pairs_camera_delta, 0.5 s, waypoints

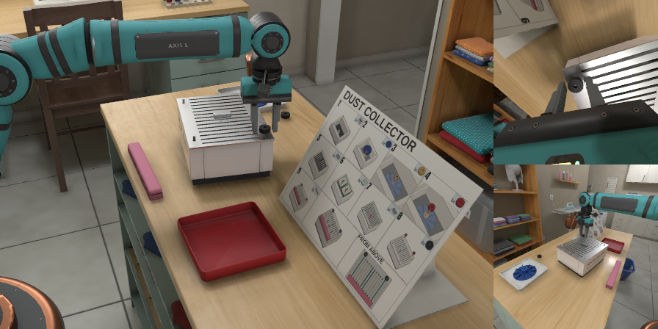R 43 -89 1337, -1 84 54, -99 6 -12, 36. Camera 775, 1 -84 -54

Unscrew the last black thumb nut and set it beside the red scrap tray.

position x=+0 y=+0 z=+0 rotation rx=-0.6 ry=+55.9 rz=+35.5
